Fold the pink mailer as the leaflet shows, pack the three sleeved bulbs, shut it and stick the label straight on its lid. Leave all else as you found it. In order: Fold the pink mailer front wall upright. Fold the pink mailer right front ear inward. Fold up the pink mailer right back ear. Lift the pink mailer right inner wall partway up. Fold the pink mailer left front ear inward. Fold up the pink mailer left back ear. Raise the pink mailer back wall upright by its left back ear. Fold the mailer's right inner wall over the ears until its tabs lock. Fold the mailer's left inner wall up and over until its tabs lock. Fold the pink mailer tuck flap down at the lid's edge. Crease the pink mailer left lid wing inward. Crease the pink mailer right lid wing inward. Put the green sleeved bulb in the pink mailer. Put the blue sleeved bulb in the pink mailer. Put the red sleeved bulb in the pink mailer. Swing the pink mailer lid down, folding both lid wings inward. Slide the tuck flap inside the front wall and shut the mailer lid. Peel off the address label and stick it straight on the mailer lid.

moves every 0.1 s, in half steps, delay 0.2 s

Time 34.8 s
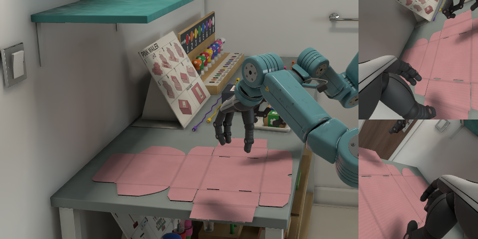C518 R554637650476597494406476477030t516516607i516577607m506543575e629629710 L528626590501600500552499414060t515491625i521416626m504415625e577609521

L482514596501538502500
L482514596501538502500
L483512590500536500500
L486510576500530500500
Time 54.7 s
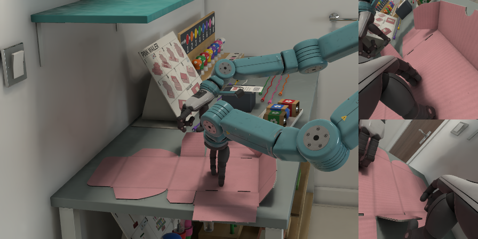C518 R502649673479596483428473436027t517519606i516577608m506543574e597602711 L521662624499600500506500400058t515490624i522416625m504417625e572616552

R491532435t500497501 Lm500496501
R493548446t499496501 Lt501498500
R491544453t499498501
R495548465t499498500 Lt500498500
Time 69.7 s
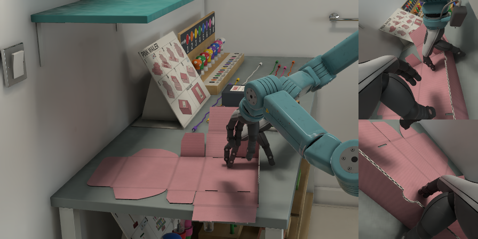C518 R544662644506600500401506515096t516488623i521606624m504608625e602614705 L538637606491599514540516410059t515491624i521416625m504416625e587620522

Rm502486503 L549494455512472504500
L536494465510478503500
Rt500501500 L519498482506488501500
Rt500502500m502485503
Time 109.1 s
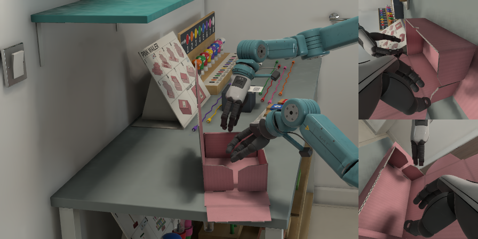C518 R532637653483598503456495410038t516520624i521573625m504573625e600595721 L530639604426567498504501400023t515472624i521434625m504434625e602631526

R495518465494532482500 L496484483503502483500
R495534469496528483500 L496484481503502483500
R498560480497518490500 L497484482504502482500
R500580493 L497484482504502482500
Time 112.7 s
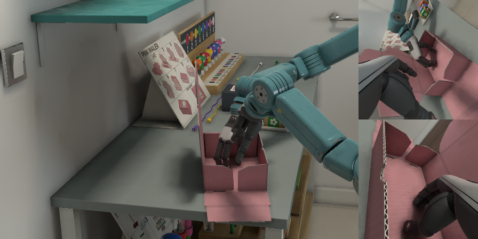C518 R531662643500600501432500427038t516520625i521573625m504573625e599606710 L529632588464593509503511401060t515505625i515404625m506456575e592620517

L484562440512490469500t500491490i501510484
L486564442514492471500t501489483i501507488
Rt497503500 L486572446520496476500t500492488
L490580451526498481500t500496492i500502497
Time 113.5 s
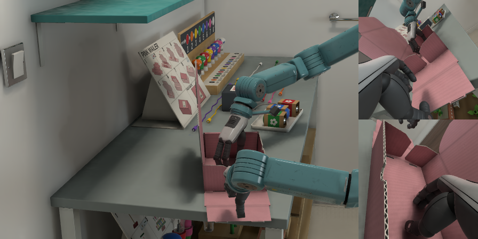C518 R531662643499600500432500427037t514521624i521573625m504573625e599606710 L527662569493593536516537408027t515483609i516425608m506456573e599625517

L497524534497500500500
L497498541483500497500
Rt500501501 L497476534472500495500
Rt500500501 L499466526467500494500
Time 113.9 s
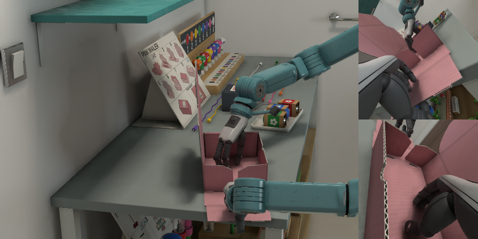C518 R531662643499600500432500426037t514521624i521573625m504573625e599606710 L527667575494593535516536408029t516484607i516423607m506456574e599627521

L497458527475500496500
Ri500507501 L499454537486500498500
L500452544499500498500t499499500
Rt501501500i500506501 L499454547506500498500
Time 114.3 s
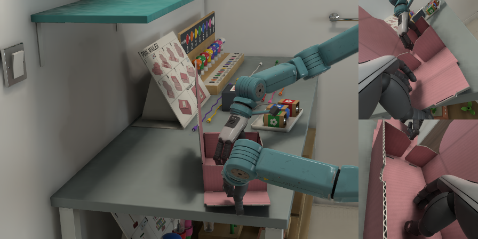C518 R531662643499600501432500426039t514520625i521575626m504573625e599606710 L527659580496598518517518403030t516485607i516423608m506456574e594623520

L500454549507500500500t500498499
Ri500505501 L501448556506500501500
L501446563
Rt502501500i500504501 L499446564
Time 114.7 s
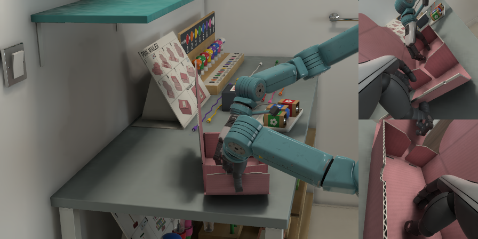C518 R531662643499600500432500426039t514520625i521575626m504573625e599606710 L527648590496598522517522404029t516483607i516423608m506456574e590623523

L500454569
Ri499504500 L499462574e470500551
Rt502501500i499504500 L500474579
Ri499503500 L501484580
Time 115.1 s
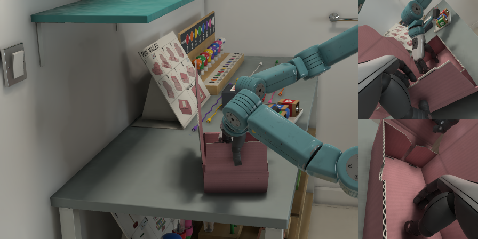C518 R531662643499600500432499426039t514520624i521575626m504573625e599606710 L528638605496597522517522404028t516483607i516423608m506456574e584622531

L501494573
Rt503501500 L501500563
L501502546m500502499
Rt505503500 Lt502493496
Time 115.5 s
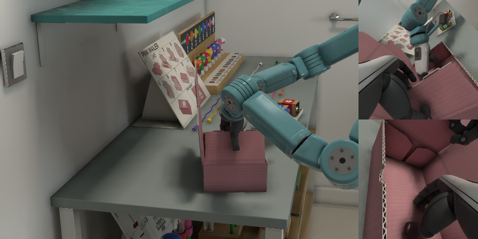C518 R531662643499600501432500426040t513519624i520573625m504573625e599606710 L528636619496598521517521404035t515489609i516423608m506454576e579622541

Ri501503500 Lt501496498m500501499
Rt505503500
L496502498
Rt504503500i500502500 L496492481504500499500t500501500
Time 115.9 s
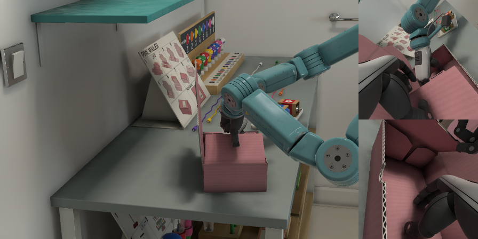C518 R530662643499600501432500426040t514519624i521574625m504573625e599606710 L528636621496597522517522404026t516481606i516423608m506456574e579622543

Rt502508499i500496500m500499500 L495482459507500500500
Rt502513498i500492499m500497499 L496480439506500501500t500502500
Rt503518496i500489498m500495499 L495478430
Rt502516497 L494476426497500500500t500502500
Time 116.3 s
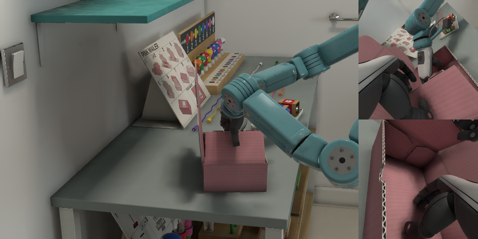C518 R530662643499600501432500426037t514521624i521574625m504572625e599606710 L528633614495597525517526405027t516482606i516423608m506456574e581622537

Rt501507499i500493499m500499500 L496474432494500499500
Rt499487503i500504502m500505501 L498468452492500499500
Rt499485503i500506502m500507502 L498464472493500497500t500501500
Rt499485502i501506502m500505501 L497476490496500498500
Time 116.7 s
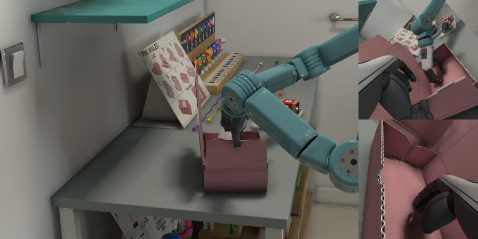C518 R530663643498600500432498427021t516533622i521569624m504569624e599607710 L527627600495597522517523404028t516483606i516423608m506456574e581618528

Rt499485502i501506502 L498492497
Rt499486502i501507502m500502501
R508524504502500496500t499486502
R508524504i501508501m501500500
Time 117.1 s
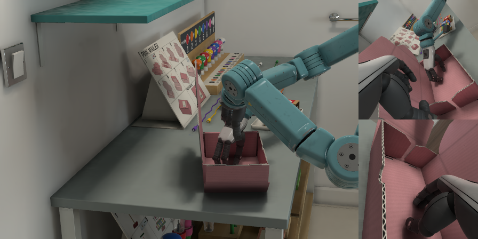C518 R530663643498600500432499427033t515524623i521570625m504574625e599607710 L527623598496598521517521404028t516483607i516423608m506456574e579616528

Rt500488502i501508501 Lt500502504i499497506m500500505
Rm500499500 Lt503509512i500488514m499499520
Ri500506501 Lt500518516i502478515m498478541
Ri500504500 Lt498523512i504477509m498445544
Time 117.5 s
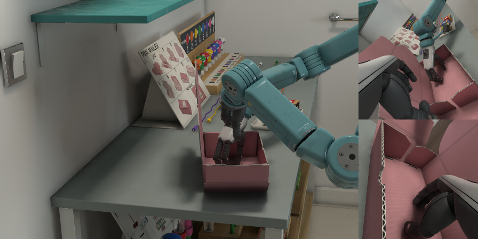C518 R531662643499600500432499427041t514518625i522575626m505574625e599606710 L527623598496598521517521404034t517487612i515417615m506457582e579616528

Rt501494501i500503500 Lt498518505i505487503m499447528
Rt501496500i500502500 Lt499510500i504495500m500461508
Rt501497500 Lt499504499m500482500
Rt501498500i499500500 Lm500492499
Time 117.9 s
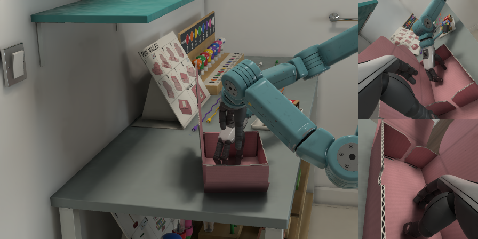C518 R531662643499600500432500427044t514516625i522577626m504573625e599606709 L527623598496598521517521404096t516510624i521395624m504402626e579616528

Ri500499500 L499502496t499498501i500503501m500503500
Rt502500501i500498500 L502502472506498501500t500492501i500508501m500510500
L505504445512494504500t500488501i500512501m500511500
Rt502501500i499497500 L510506417518490504500t500488501m500511500e565520444
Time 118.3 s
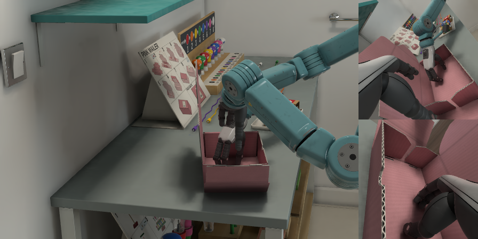C518 R531662643499600500432500426044t514516625i522577626m504573625e599606710 L528623596496597522518523404095t515509624i521399626m504400626e581617526

Rt502502500i499496500 L513508398521488505500t500491500i500505498m500511499e582520439
Ri499495500 L513516390523488505500i500507499m500505500e588518445
Rt502504500 L511528394526492506500t500497498i500503500m500504500e585518461
Ri500494499 L502560420528502505500t500498499i500504500
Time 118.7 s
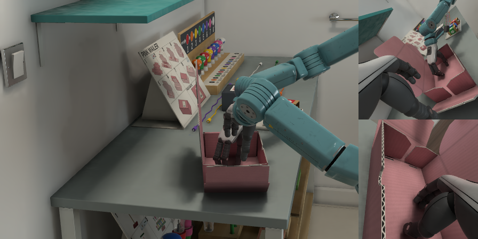C518 R531662643499600500432499426044t514516625i521577626m504573625e599606710 L530625576489593536524538411069t515496625i521410625m504413625e597620513

Rt503505500i500493499 L495590452528514505500t500499500i500501500m500501500
Rt503506500 L491604480528520505500t500490500i500508500m500504500
L490592503528518505500t500498500i500501500m500501500
Rt502506500 L494554533523512505500t500491500i500505500m500503500
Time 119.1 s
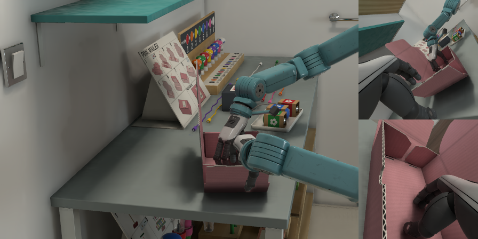C518 R531662643499600501432500427040t515518625i521572625m504573625e599606710 L530640565489582556516557419062t515492624i521415626m504415625e605626516

L497514558518506504500t500503500i500498500m500499500
Rt502507500 L499488567514504502500t500503500i500498500
Rt502507499i500500499 L498480566511504502500
Ri500501500 L498476563507504500500
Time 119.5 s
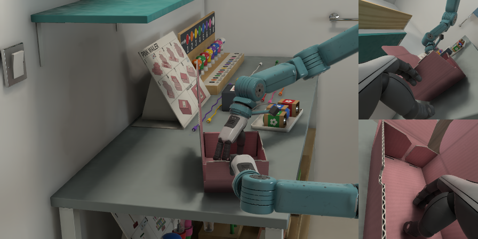C518 R531662643500600501432500427039t515518625i521571625m504573625e599606710 L530645575491572569509569428059t515490624i521416626m504416625e603630524

Rt502507499i500502500 L498476563506506501500m500499500
L496482564506506501500
Ri500503501 L496490567507506500500
Ri500504501 L492498565507506500500
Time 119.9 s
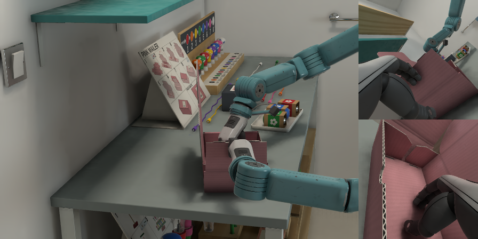C518 R531662643499600501432500427035t516522624i521571625m504573625e599606710 L530640589493569572506573432061t515491624i521415626m504415625e601632531

Rt501503500 L488506563506506501500
Ri500505501m500501500 L487512561503506500500
Rt500501500 L488516555499506498500i500499500
Rt500500501i500506501 L492514547487506499500
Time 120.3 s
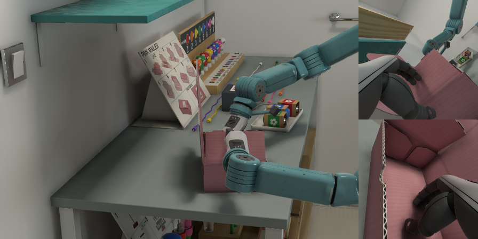C518 R531663643499600500432500427033t516524624i521571625m504573625e599606710 L529641602496566575503575434061t515492624i521416626m504415625e596633539

Rt500499501 L495510541476506500500
Rt500498501i500507501 L496510530468504500500i500498500
L497510517467502499500i500499500
Rt499497501i501507501 L497508507477500499500i500500499
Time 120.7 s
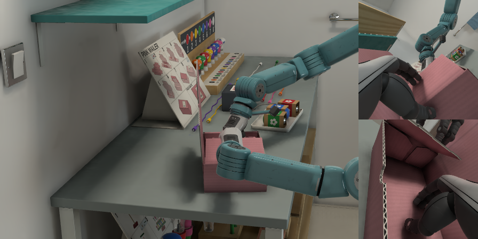C518 R531662643499600500432500427034t516524624i521572625m504574625e599606710 L528643610499576565500565424062t515492624i521414626m504415625e591631541

Rt499496501 Li500501500
hold
Rt499495501
Rt499494501i500506501 L498504501t500497500i500503500m500503500
